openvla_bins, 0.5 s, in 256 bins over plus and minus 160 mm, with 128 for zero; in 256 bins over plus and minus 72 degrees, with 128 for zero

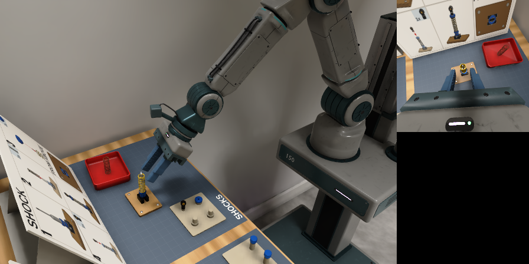R -120 98 852, -60 77 22, -39 -53 75, 34. Base. Camera 1517, 4 -82 -57

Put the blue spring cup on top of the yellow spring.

213 135 136 128 120 123 79 128 128 128
